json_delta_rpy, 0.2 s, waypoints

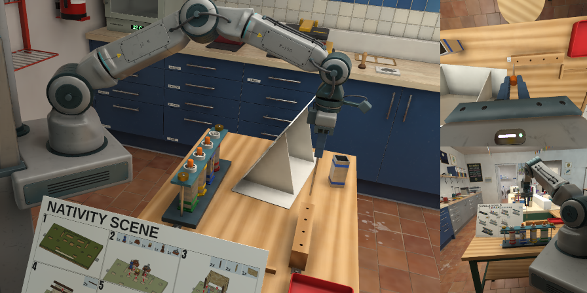R 559 -436 229, 1 0 -100, -77 -64 -1, 14. Base. Camera -248 -1070 714, 54 71 -45, 82 -57 8

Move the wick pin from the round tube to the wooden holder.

{"arm": {"position": {"x": -6.5, "y": -5.2, "z": -7.1}, "rotation": {"roll": 0.0, "pitch": -0.1, "yaw": 0.0}, "grip": 0.04}, "base": {"forward": -0.2, "left": 0.0, "turn_left": 0.0}}
